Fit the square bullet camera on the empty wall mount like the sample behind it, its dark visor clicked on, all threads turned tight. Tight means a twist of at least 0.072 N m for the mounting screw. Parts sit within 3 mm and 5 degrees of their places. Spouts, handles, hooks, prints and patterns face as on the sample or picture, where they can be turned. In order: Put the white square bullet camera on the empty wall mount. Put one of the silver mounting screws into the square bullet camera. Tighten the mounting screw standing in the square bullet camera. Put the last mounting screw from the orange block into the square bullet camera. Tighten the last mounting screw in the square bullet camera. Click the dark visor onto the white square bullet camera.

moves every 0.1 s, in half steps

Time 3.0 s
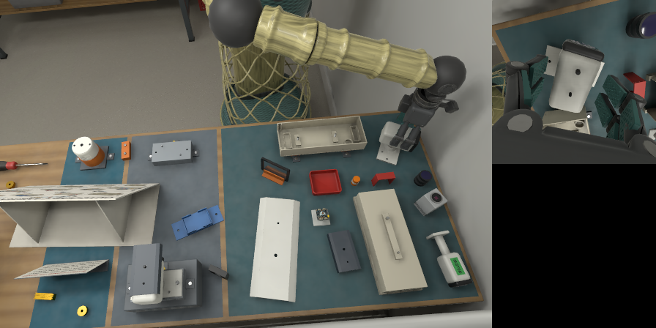C562 R602698379500600500460499408080e487608394

R498530500500500500497
R500518502
R500508500
hold
hold
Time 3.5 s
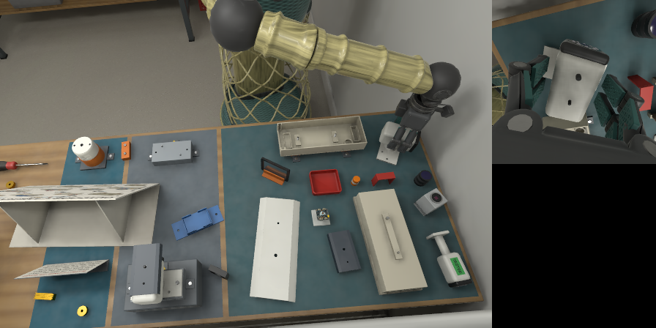C562 R602701379500600500460500408077e487611393

R500500500500500500460
R500500502500500500460
R500500502500500500460
R500500498500500500490
R500500498500500500490
R500500498500500500490
hold
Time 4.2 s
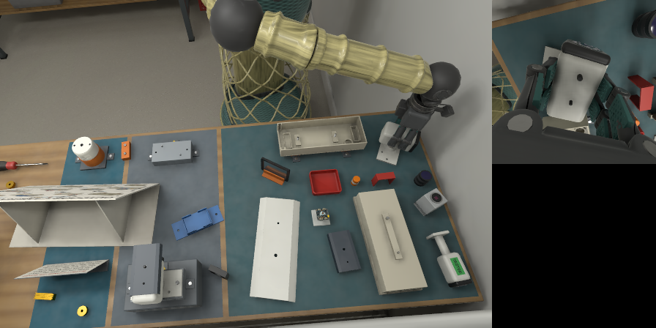C562 R602701379500600500460500408053e487611393

hold
hold
R500500500
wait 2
R500490500500498500500
R498476500500496500500
R498450500500492500500
R492428501500486500500
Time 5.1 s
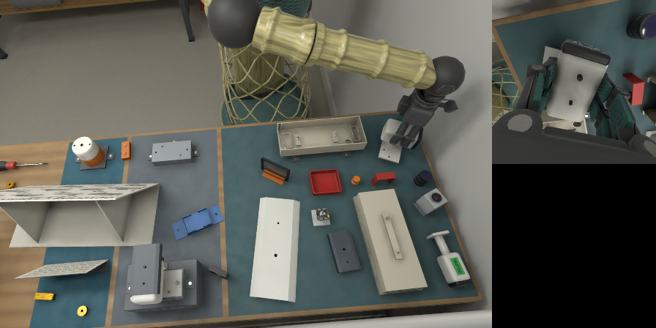C562 R601697379500600500463500407053e486608394

R470410502500478500500
R444406500500470500500
R418412498500466500500
R402424499502464500500
R390440500502462500500
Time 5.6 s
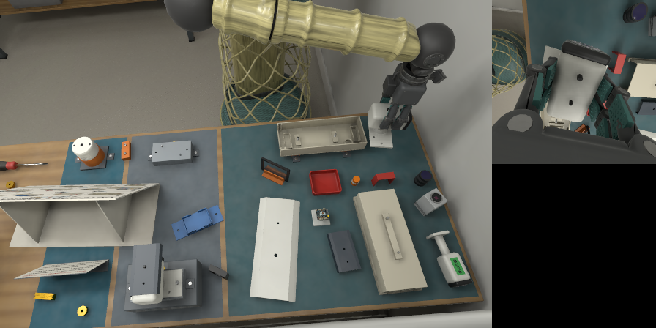C562 R585674379500600499490499401053e467597394

R384450498500462500500
R380460499500462502500e380498505
R380464499500462502500
R378470499500462502500
R376474501502462502500
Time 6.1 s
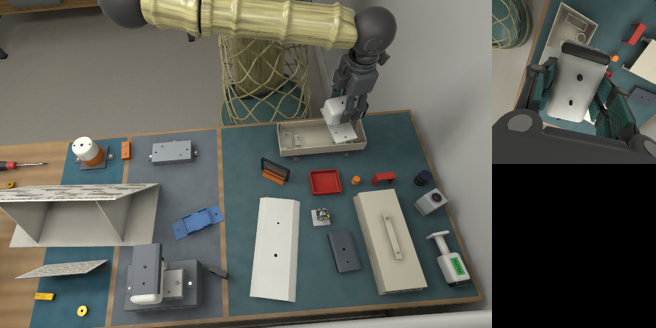C562 R550663379500600499529499404053e434596396

R376478501502462502500
R376482499500462500500
R376486499500462500500
R374488501500462502500e385528540
R374492501500462502500
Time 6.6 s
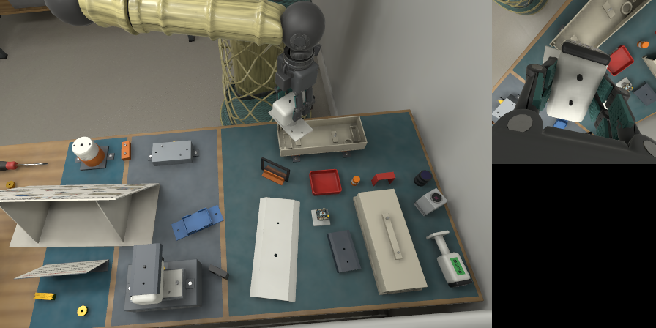C562 R516659379501600499561499421053e402600406

R374496499500462502500
R374498499502462502500
R374500501502462502500
R374502501500462502500e402544563
R376504501500462502500
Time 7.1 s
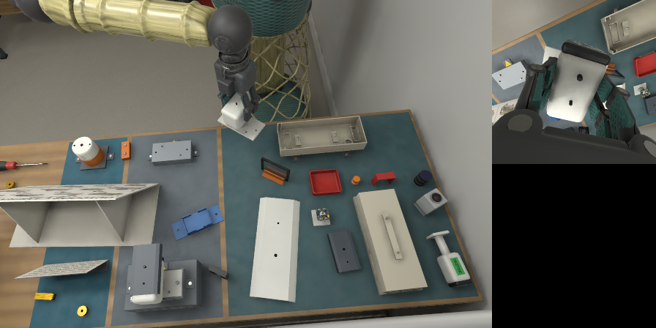C562 R486659378501600500583499444053e373610421

R374510501500462502500
R376514501500462502500
R376516501500462502500
R376520501500462500500
R378528501500462500500
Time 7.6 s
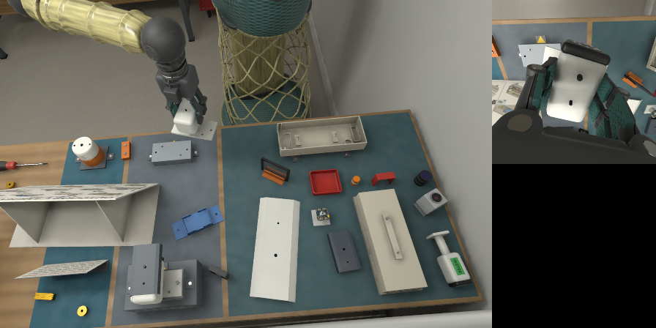C562 R449664378501600500598499480053e351622442

R382538502500464502500
R394552502500468502500
R410564502500474502500
R442568502500480502500
R474566502500486502500
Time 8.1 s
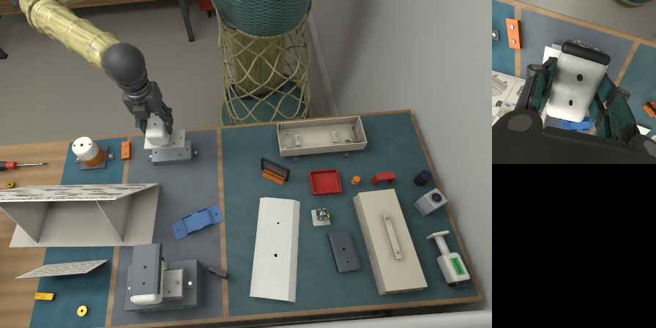C562 R426680378501600500600499505053e339633460

R496550500500492502500
R502528500
R504508502
hold
R502496502
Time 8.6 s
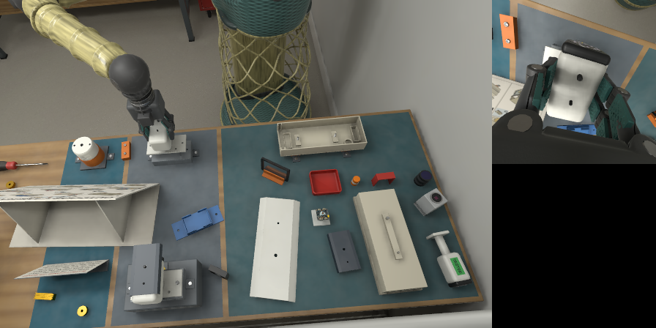C562 R427686378500600500600500507053e339635461

hold
hold
R502500500
R506506500
R508514499500498500500
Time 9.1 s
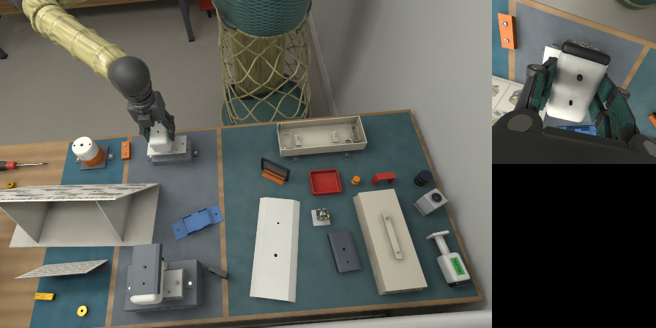C562 R427687378500600500600500507053e339635461

R508520497
R508520497
R506518500
R504512502
R500510502e500508500
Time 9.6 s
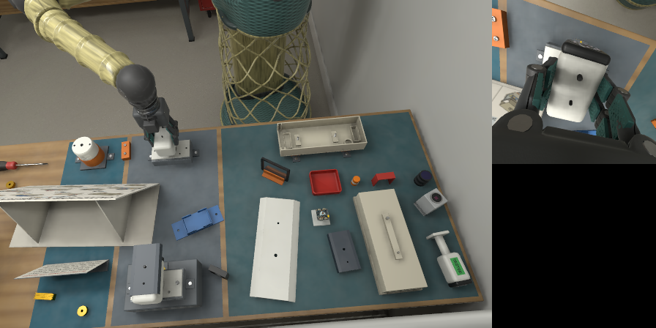C562 R428693377501600500600499508053e339635460

R500506500e498512500
Re500506500
hold
hold
hold
R500502500500500500522
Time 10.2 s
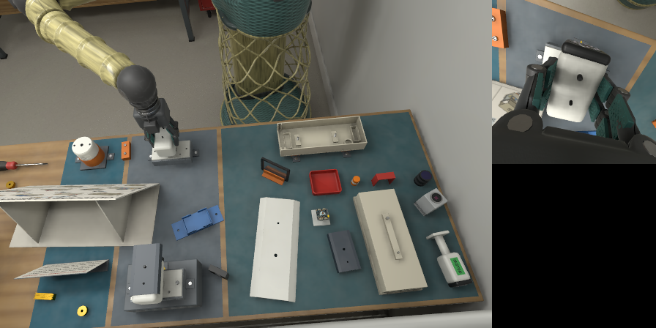C562 R428694377500600500600500508053e339637459

hold
hold
hold
R502498502
R502490502
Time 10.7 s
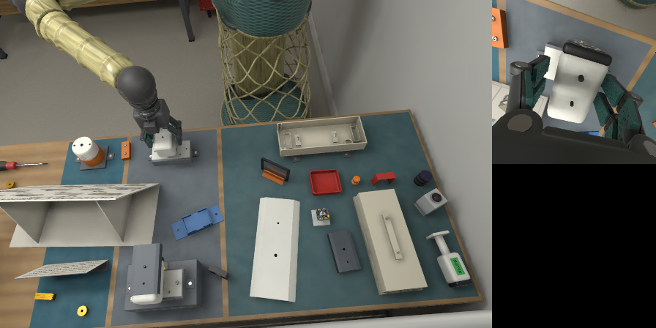C562 R428694377500600500600500508076e339637460

R502478502
R502458500500508500500
R498440500500516500494
R484432505500528500500
R467438510500540500488
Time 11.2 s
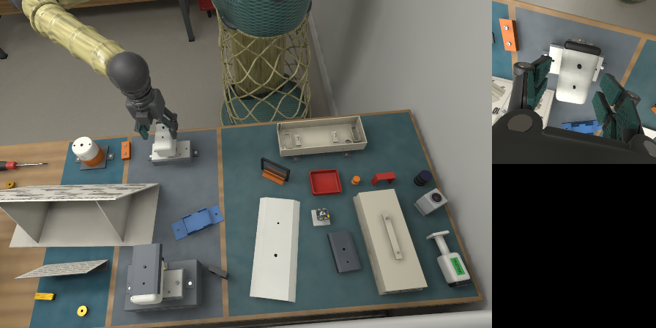C562 R426682377500600499600500496069e339635461

R443466518502552500500
R425494521502558500494
R419512522500562502500
R421522522500562502494
R427530521500562502500
